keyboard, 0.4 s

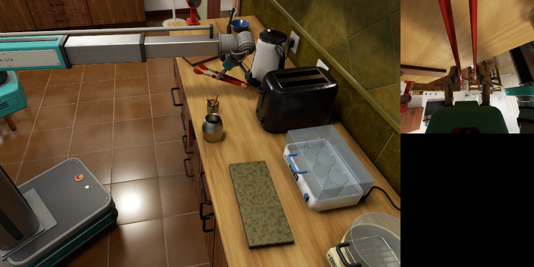R 84 691 1077, -43 87 26, -52 0 -85, 35. Camera 785, 0 69 72, 100 0 0

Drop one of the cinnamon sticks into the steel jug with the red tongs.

> r30 k1 l1 x1
